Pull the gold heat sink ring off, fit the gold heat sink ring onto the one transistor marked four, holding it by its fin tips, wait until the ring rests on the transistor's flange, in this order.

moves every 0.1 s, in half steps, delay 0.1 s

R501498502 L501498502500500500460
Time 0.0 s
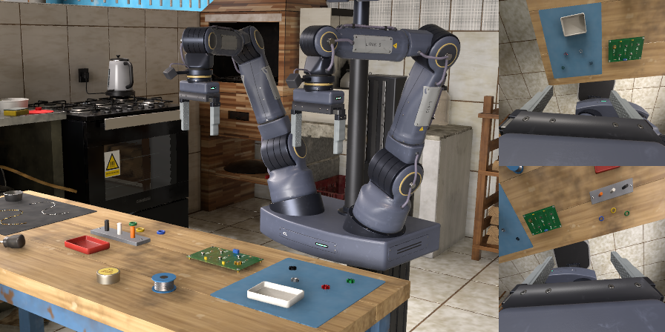C511 R467562672500600500432500573110e496506744 L536561606500600500432500573110e607506640

L493506502500500500460
L482520505500498500460
L466536509500496500460
L453548512500494500460
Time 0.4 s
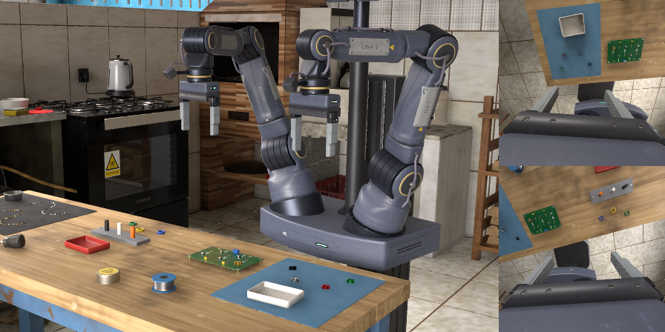C511 R467562672500600500432500573110e496506745 L532565607500600500431500572074e604506638

L442562513500494500460
L436572513499494502465
R502500501 L435576515499494502500
L435578515499494502500
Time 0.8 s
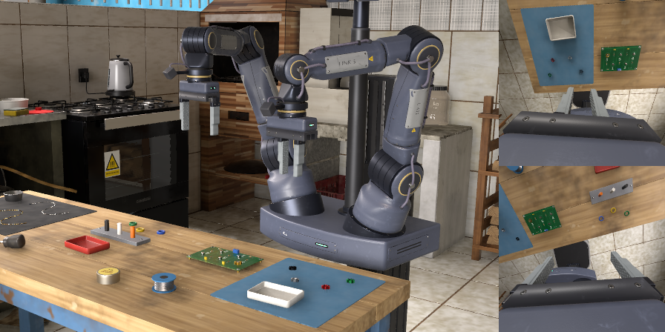C511 R467562672500600500432500573110e496506744 L519580610500600501427500569025e592507633

L438580514500494500500
L440580512500494500500
L442584513499494502500
L445586511499494502500
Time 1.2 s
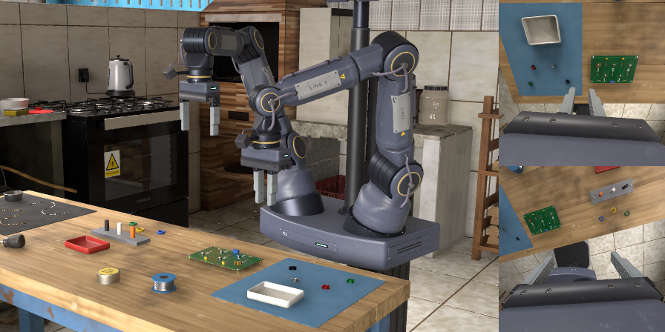C511 R467562672500600500432500573110e496506744 L504600613501600501424500565025e577511628

L451586511499494502500
L458584509499494502500
L469574508499494502500
L476564506499494502500
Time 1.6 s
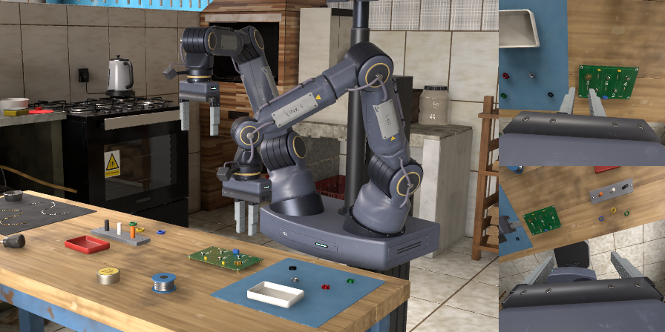C511 R467562672500600500432500573110e496506745 L497616614500600501421500562025e563518624

L484548504499494502500
L491538502
L496526501500498500500
L498516501
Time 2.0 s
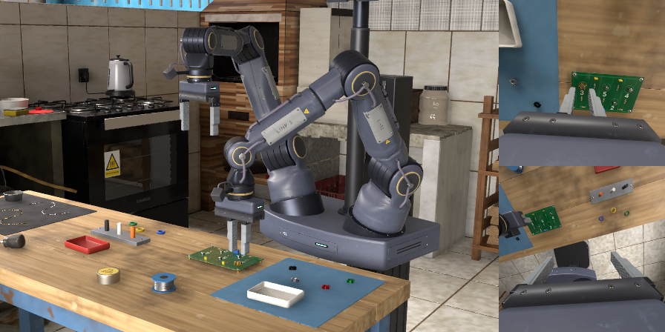C511 R467562672500600500432500573110e496506745 L494625615500600501420500559025e558521623

L499508502
hold
hold
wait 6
L504506501
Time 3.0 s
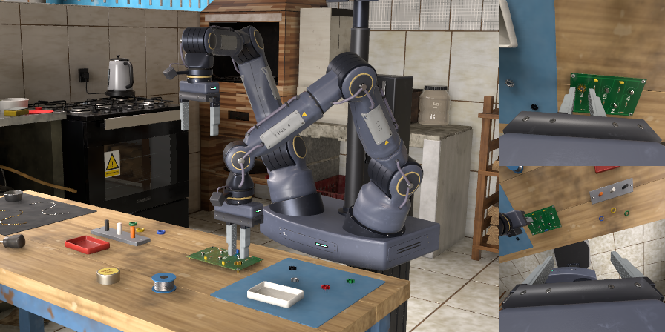C511 R467562672500600500432500573110e496506745 L494626615500600501420500559025e557522623

L504512501
L502516501
L501516502
L501512502
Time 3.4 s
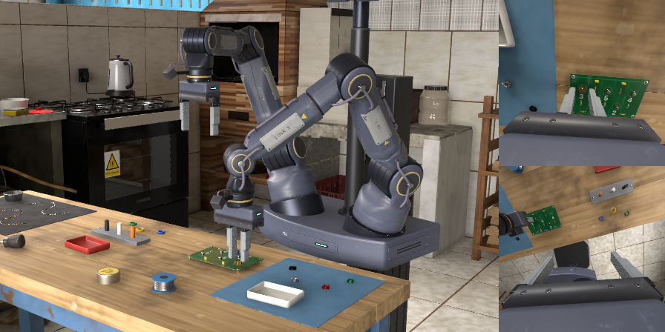C511 R467562672500600500432500573110e496506745 L494629615500600501420500559025e556523623

L502508501
hold
hold
L502498501500500500475
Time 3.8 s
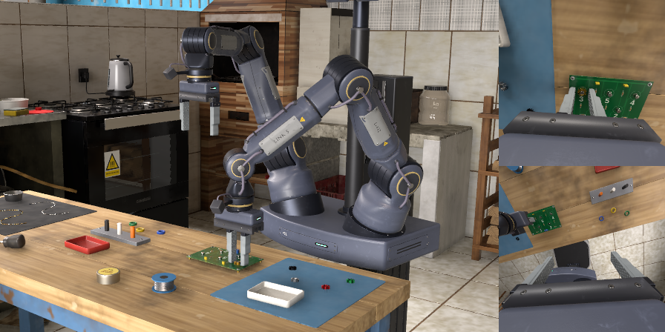C511 R467562672500600500432500573110e496506745 L494630615500600501420500559025e555523623

hold
hold
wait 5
L502496501
L502492501
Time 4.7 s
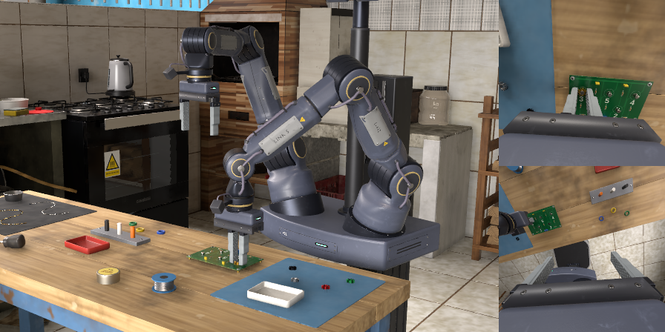C511 R467562672500600500432500573110e496506745 L494630615500600501420500559016e555523623

L502486501
L501482502
L496480505
L487480511
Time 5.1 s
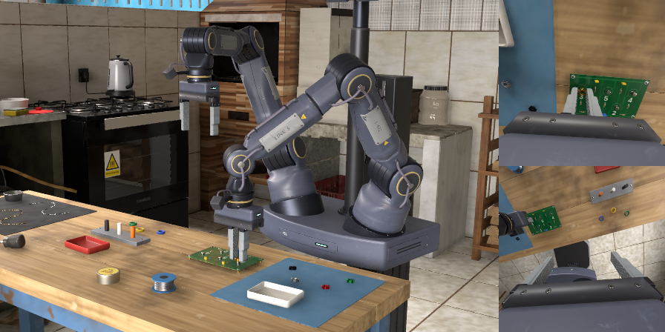C511 R467562672500600500432500573110e496506745 L493627615500600501420500559016e556522623

L471480523
L457484534
L441490546
L431494551
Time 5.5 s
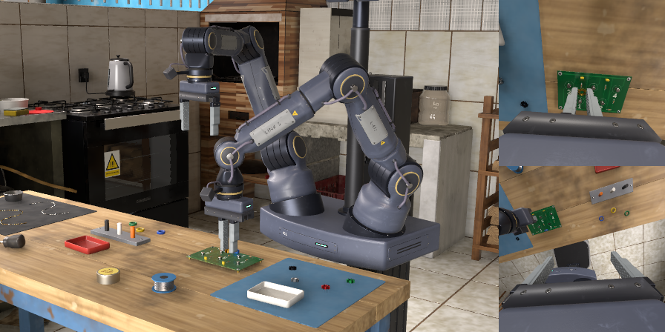C511 R467562672500600500432500573110e496506745 L484624622500600501420500559016e551524627

L437500547
L447506539
L468512524499498502500
L481514515
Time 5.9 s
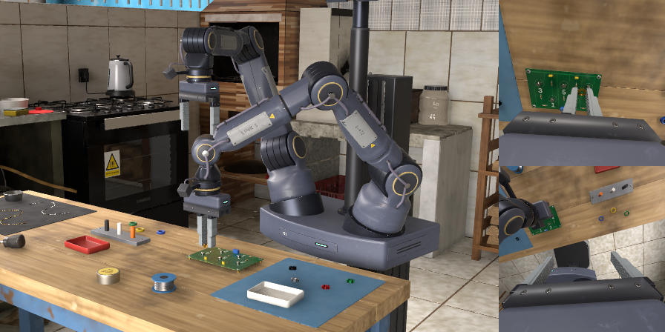C511 R467562672500600500432500573110e496506745 L473626630500600500419500559016e541528631

L494512507499500502500
L499508502
L502506501
hold
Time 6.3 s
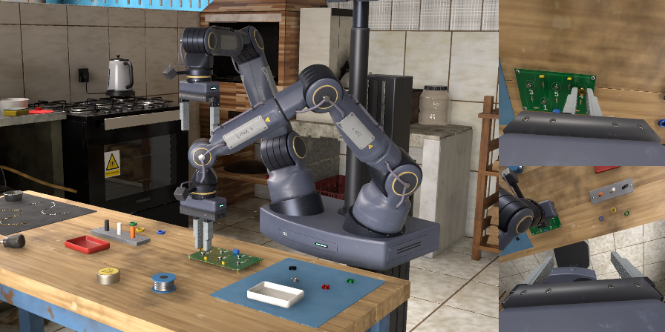C511 R467562672500600500432500573110e496506745 L472628631500600500419500559016e540529632

hold
hold
L502500501
L502502501
L502504501e498508491
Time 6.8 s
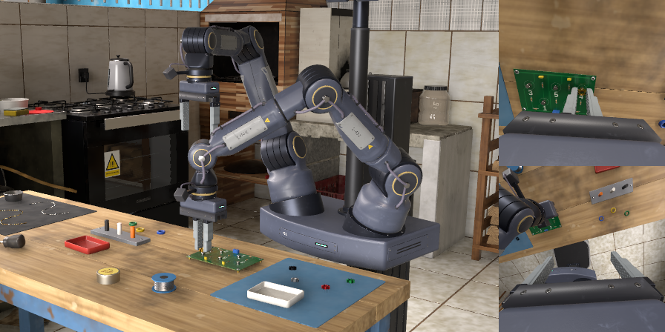C511 R467562672500600500432500573110e496506745 L472628631500600500419500559016e540530632

L502506499
L502506499
L502508501
L502508501
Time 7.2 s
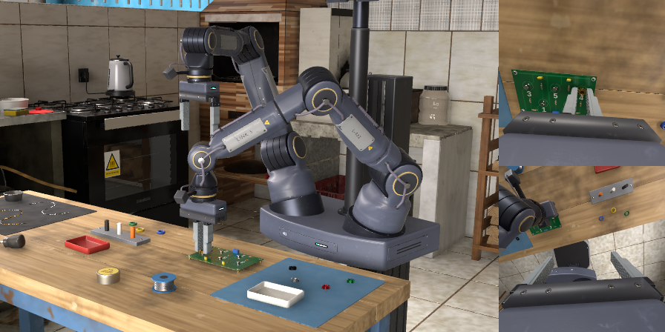C511 R467562672500600500432500573110e496506745 L472630631500600500419500559016e540531631

L502508501
L502506501
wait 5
L502500501500500500510
L502500501500500500508
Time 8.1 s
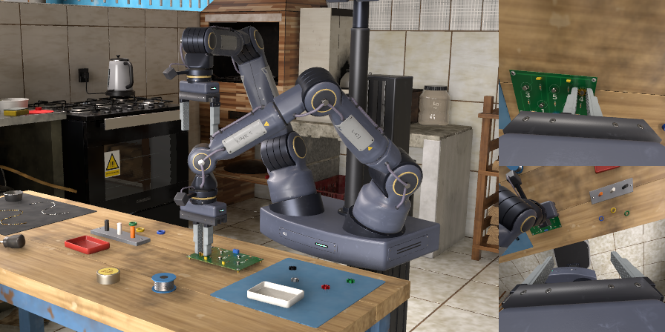C511 R467562672500600500432500573110e496506745 L472630631500600500419500559016e539531631

hold
hold
L502496501
L502486501
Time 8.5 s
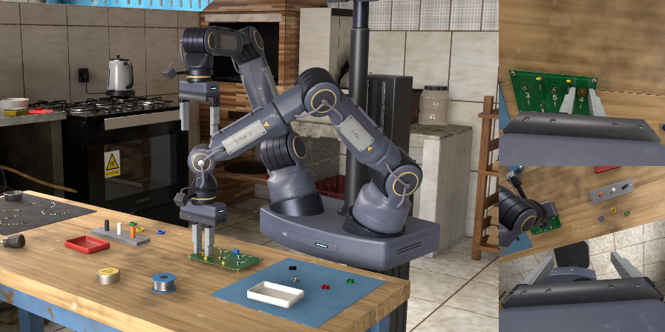C511 R467562672500600500432500573110e496506745 L472631631500600500419500559024e539531631

L502472501
L502450501
L502432501
L502418501
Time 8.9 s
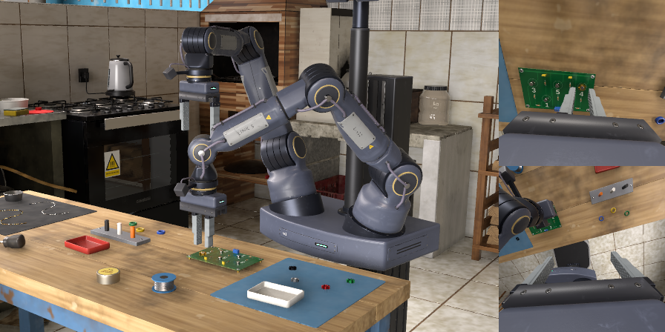C511 R467562672500600500432500573110e496506745 L472621631500600500419500559024e543527631

L502414501
L502430501
L502452501
L502476501
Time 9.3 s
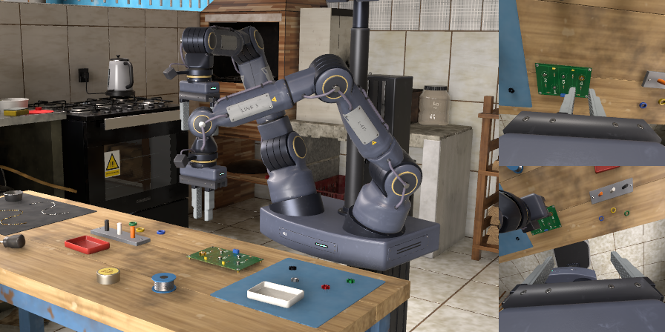C511 R467562672500600500432500573110e496506745 L472606631500600500419500559024e547523633

hold
hold
hold
hold
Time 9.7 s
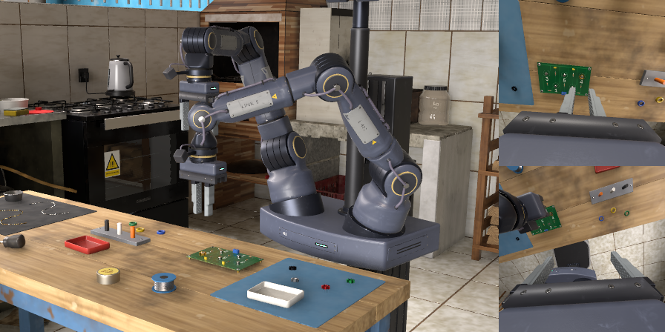C511 R467562672500600500432500573110e496506745 L472605631500600500419500559024e547523633

hold
hold
hold
hold
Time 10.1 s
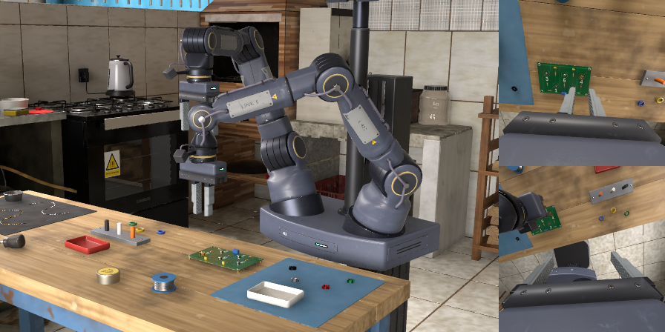C511 R467562672500600500432500573110e496506745 L472606631500600500419500559024e547523633

hold
hold
hold
hold
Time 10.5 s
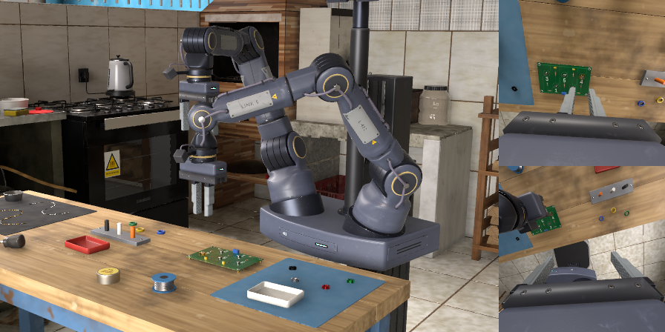C511 R467562672500600500432500573110e496506745 L472606631500600500419500559024e547523633

hold
hold
hold
hold
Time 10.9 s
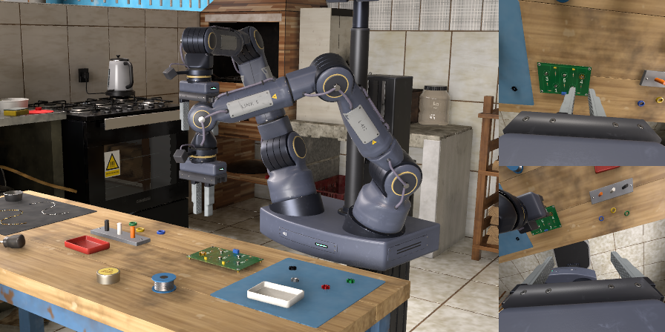C511 R467562672500600500432500573110e496506745 L472606631500600500419500559024e547523633

done
